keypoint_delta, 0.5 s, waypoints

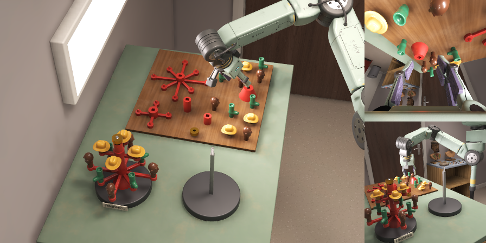R 154 1223 1397, 38 84 40, -72 0 69, 55. Base. Camera 1320, -1 71 70, 100 2 0

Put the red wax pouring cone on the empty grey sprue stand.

R494500521507499450547499480 B500500500
